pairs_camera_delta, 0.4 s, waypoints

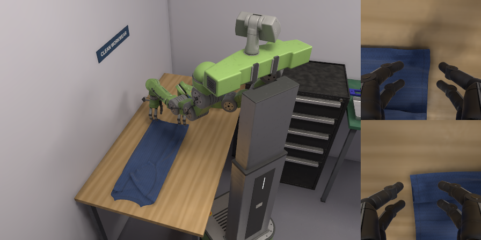R 27 0 2001, 5 77 64, -31 62 -72, 59, tips 19 -37 147, 18 38 147, -18 38 147, -18 -38 147. L -164 -31 2057, 4 77 64, 31 -62 72, 59, tips 19 38 147, 18 -38 147, -18 -38 147, -18 38 147. Base. Camera 1344, -4 -77 -63

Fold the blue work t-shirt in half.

R: position x=-1 y=+40 z=+34 rotation rx=-3.2 ry=-1.0 rz=+0.6 grip=+1 thumb thumb_x=+0 thumb_y=+0 thumb_z=+0 index index_x=+0 index_y=+0 index_z=+0 middle middle_x=+0 middle_y=+0 middle_z=+0 ring ring_x=+0 ring_y=+0 ring_z=+0 | L: position x=-7 y=+41 z=+31 rotation rx=-2.9 ry=-0.5 rz=+0.8 grip=+1 thumb thumb_x=+0 thumb_y=+0 thumb_z=+0 index index_x=+0 index_y=+0 index_z=+0 middle middle_x=+0 middle_y=+0 middle_z=+0 ring ring_x=+0 ring_y=+0 ring_z=+0 | base forward=+0 left=+0 turn_left=+0.0
